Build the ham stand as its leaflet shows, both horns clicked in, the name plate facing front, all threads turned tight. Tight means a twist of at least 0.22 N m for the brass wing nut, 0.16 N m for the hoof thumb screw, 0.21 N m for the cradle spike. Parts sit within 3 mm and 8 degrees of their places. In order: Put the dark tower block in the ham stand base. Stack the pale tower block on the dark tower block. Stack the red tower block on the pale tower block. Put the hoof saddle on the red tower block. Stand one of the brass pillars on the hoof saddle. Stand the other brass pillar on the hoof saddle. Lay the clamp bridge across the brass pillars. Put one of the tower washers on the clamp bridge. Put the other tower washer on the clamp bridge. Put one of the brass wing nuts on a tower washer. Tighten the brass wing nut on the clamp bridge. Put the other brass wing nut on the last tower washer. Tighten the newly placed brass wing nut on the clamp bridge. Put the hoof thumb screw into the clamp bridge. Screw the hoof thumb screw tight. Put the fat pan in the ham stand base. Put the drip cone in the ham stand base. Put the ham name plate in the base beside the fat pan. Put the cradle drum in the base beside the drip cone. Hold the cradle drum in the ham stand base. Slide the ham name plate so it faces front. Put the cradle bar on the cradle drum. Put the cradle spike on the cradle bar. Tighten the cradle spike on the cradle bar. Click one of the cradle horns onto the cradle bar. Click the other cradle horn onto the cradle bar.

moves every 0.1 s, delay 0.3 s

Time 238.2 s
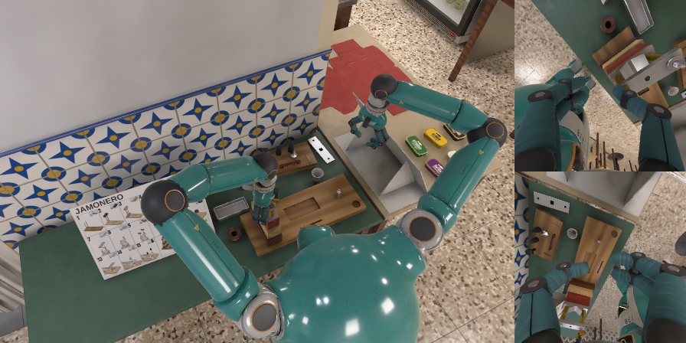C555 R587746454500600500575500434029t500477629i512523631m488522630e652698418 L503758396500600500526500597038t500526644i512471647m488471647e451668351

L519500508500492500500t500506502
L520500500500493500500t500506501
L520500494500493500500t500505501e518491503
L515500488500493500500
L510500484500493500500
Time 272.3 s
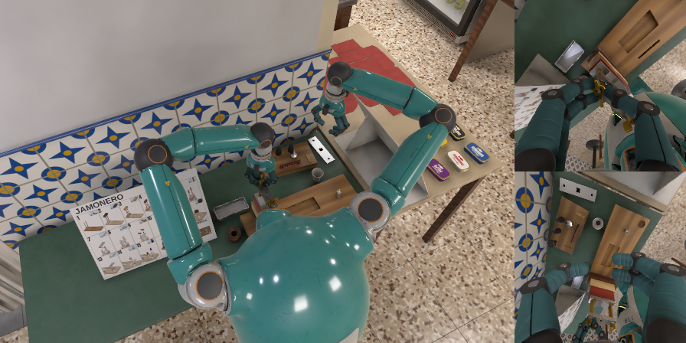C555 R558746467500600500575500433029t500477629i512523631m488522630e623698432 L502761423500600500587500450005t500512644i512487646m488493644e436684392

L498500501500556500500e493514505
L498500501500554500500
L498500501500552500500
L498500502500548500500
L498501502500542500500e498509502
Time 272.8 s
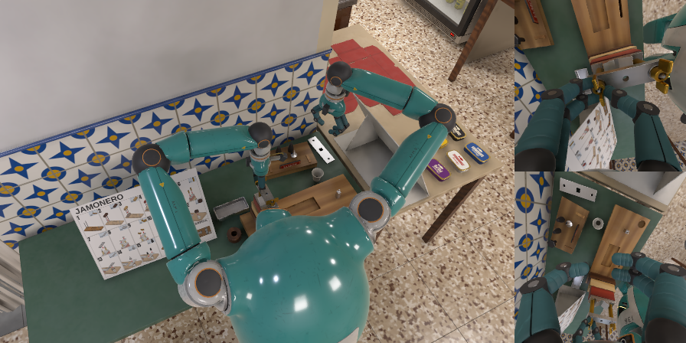C555 R558747468500600500575500433029t500477629i512523631m488522630e623698432 L501761424500600500501500400005t500512644i512486647m488495644e432692395

L498501501500525501500t500480490i500522490m500505498
L499500501500510501500
L500501500t500481490i500525488m500502500
hold
Lt500486493i500520492m500501500
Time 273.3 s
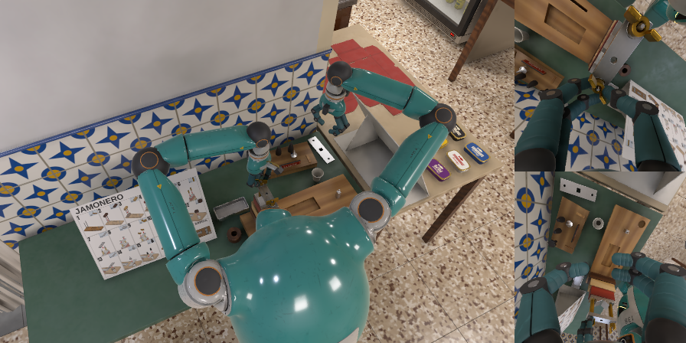C555 R558746468500600500575500433029t500477629i512523631m488522630e623698432 L500760424500600500438500422003t500511644i512484647m488497643e430697396

Lt500495498i500507498m500500499
L500500500t500501500i500499500
Lt500502500i500498500m500498500
Lt500503500i500497500m500497500
R500500500 Lt500504500i500497500m500495501
Lt500510500i500493499m500486502
Lt500509501i500495500m500486503
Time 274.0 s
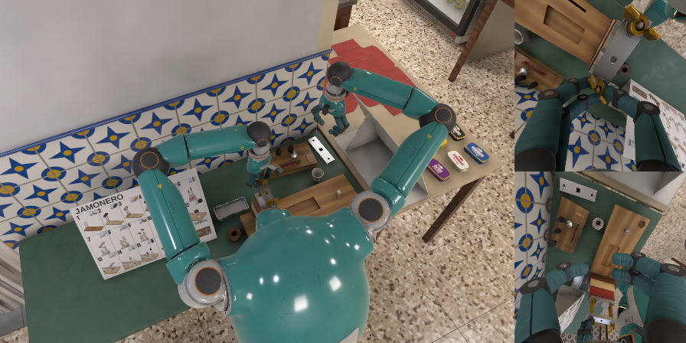C555 R558746468500600500575500433029t500477629i512523631m488522630e623698432 L500760424500600500438500422008t500513644i512481647m488495643e430698396

Li500498500m500488503
Lm500493502
Lm500496501
L500499500
L500498500m500498500
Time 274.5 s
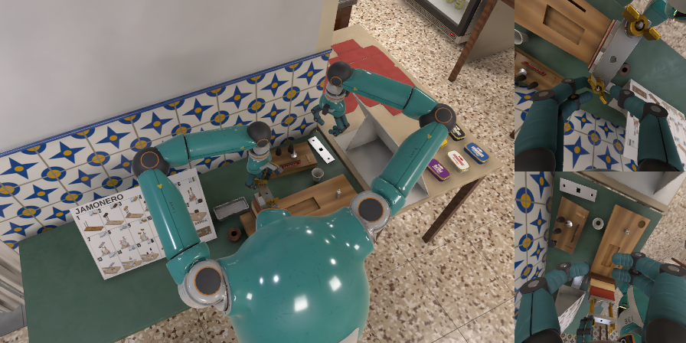C555 R558746468500600500575500433029t500477629i512523631m488522630e623698432 L500760424500600500437500422028t500523645i512476647m488481646e431698396

hold
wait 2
Rt500498502i500501502m500502502
Rt500488511i500512511m500512511
Rt500471517i500531517m500531517
Rt500455514i500540514m500540514
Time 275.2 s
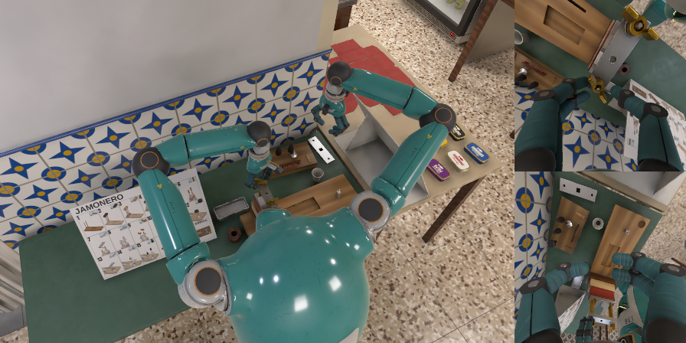C555 R558746468500600500575500433029t500477629i512523631m488522630e623698432 L500760424500600500437500422029t500524645i512477647m488477647e431697396

Rt500460506i500535506m500535507
hold
Rt500490498i500513498m500513498
Ri500507499
Rm500504499
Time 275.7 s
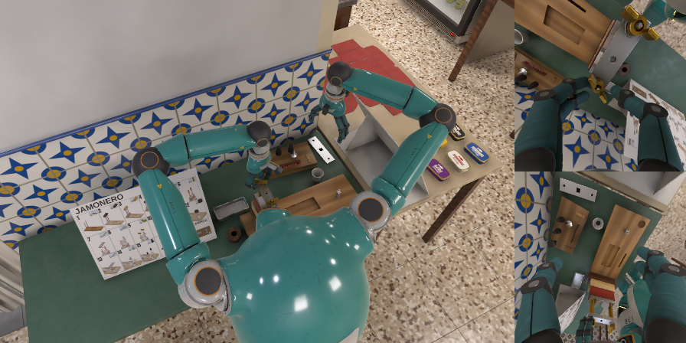C555 R558746468500600500575500433117t500431647i512564648m488565648e623698432 L500760424500600500437500422029t500524645i512477647m488477647e431697396

R495504503500497500500t500508500i500490500m500492500 L500493500
R487512507500491500500t500512500i500488500m500487500 L500482500
R479520512500482500500t500512500i500489500 L492473499500496500500
R472527517500474499500t500509499i500490499m500489499 L479470496500488500500
R468530519500468499500t500507500i500489500m500489500 L463476492500479499500
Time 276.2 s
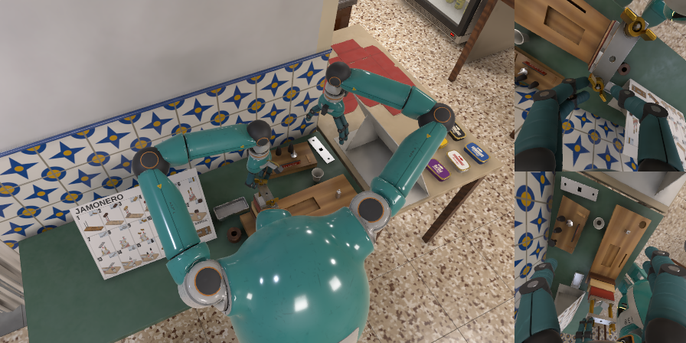C555 R556748468500600500577500436122t500429646i512568647m488569647e622698432 L500758424500600500437500422029t500524645i512477647m488477647e431697396

R467529518501465499500t500506500i500489500m500488500 L449487489500472500500e460490467
R469528517501464500500t500506500i500488500m500487500 L442496487499468500500e458494462
R471527516501463500500t500507500i500488500m500488500 L443499487499465500500e460497460
R472525516501464500500t500508500i500488500m500488500 L446500488500465500500e466499460
R472527516501464499500t500508500i500488500m500488500 L448500489500465501500e470501461
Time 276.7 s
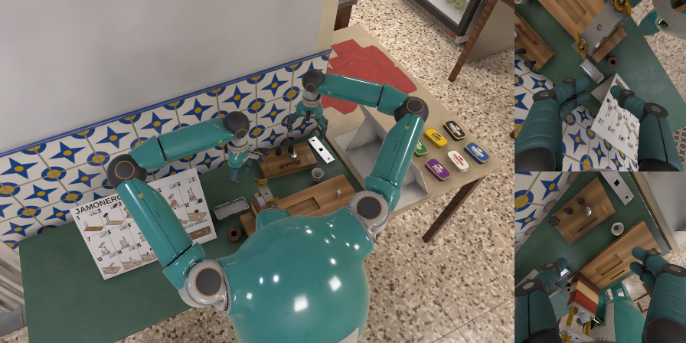C555 R539764478501600499600499492088t500444646i512550647m488549647e606705446 L479747420500600500474500404029t500524645i512477647m488477647e415690381

R472525517501464500500t500509500i500490500m500495500 L449499489499465501500e475500461
R472527517501463500500t500509500i500495500m500495500 L449501489499464500500
R471528517501463500500t500509500i500496500m500496500 L449500489500464500500
R469528517501464500500t500511500e465516509 L449500489500465501500
R469532517502465499500t500505499i500493499m500495499 L446500488500465501500
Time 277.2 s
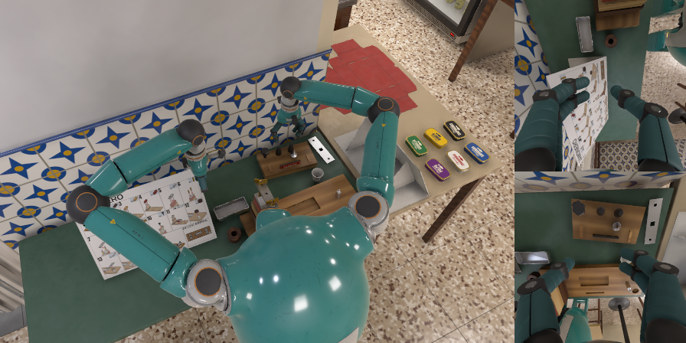C555 R525777486502600500586498550064t500455646i512535647m488536647e594711452 L454746414500600500533500405029t500524645i512477647m488477647e401690364

R470534517502468500500t500502500i500499500m500499500 L443500487499464500500
R477533513501476500500t500505499i500497499m500497499 L444500487499467500500
R486529509501487500500t500503500i500502500m500501500 L447500488500471501500e494504469
R494519504501495500500 L456500490500478501500
R498509501 L467500492500485501500
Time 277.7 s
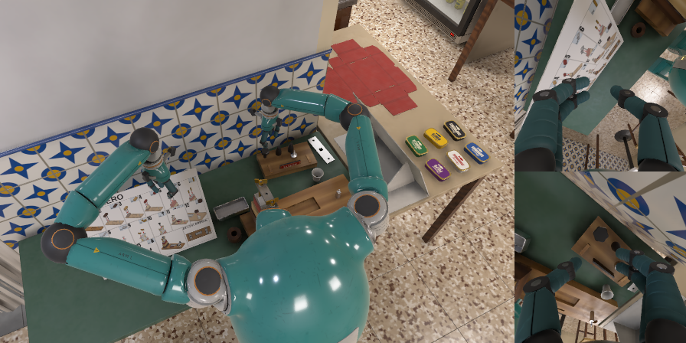C555 R509794494501600502540498591049t500464645i512530646m488531646e575722457 L425746408501600500584499446029t500524645i512477647m488477647e392694343

L480500495500492501500
hold
L498500500
hold
L500500501500500500500
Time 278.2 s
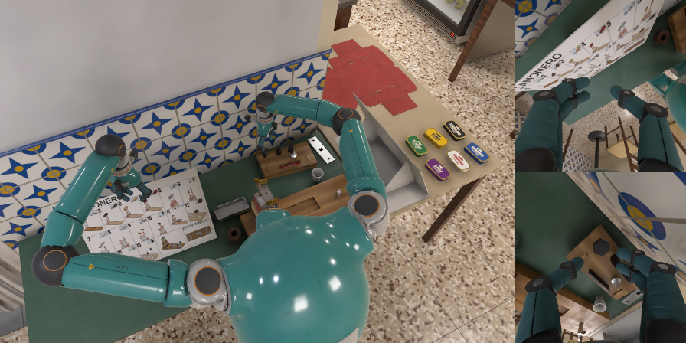C555 R507801496501600503533497594047t500467645i512531646m488531646e569727457 L407746403500600500596500474029t500524645i512477647m488477647e390696331

hold
hold
R500508501
R500516502
R499524502
R499526502
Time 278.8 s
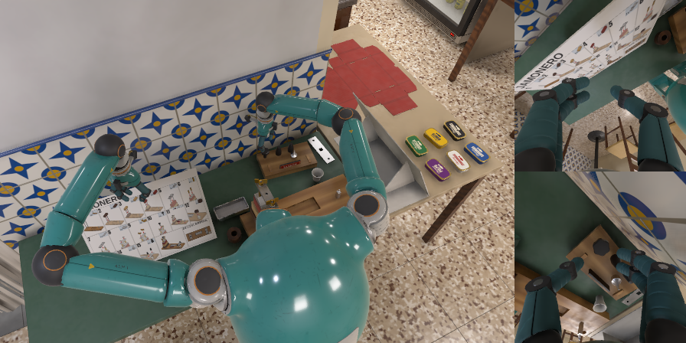C555 R507801496501600503533497594047t500467645i512531646m488531646e569727457 L407746404500600500596500474029t500524645i512477647m488477647e390696331

R500523501
R500517500
R500509500
hold
hold
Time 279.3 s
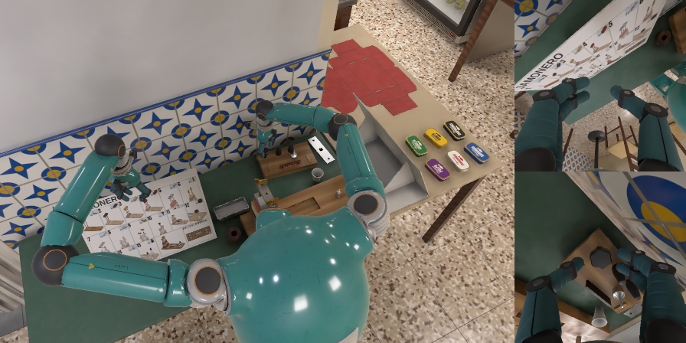C555 R506813497501600503533497594047t500467645i512531646m488531646e567733457 L407746404500600500596500474029t500524645i512477647m488477647e390696331

R500500500t500504500i500496500m500497500
Rt500512500i500489500m500489500
Ri500489500
Rt500511500i500489500m500489500
Rt500502499i500499500m500499500
Rt500507497i500496498m500496499
Rt500514495i500491497m500492497
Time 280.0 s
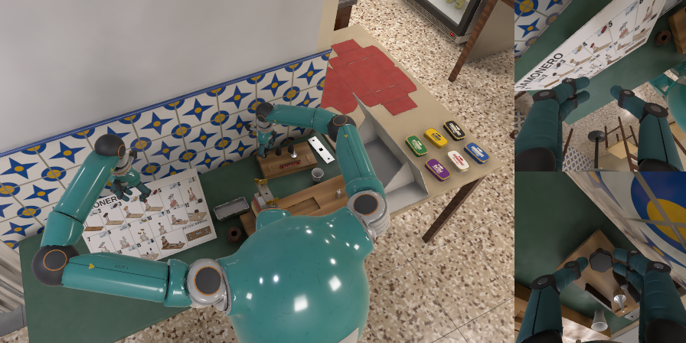C555 R506814497501600503533497594031t500476645i512524646m488524646e567735457 L407746404500600500596500474029t500524645i512477647m488477647e390696331

Rt500516494i500489496m500489496
Rt500516494i500487496m500488496
Rm500487496
Rt500515495
hold
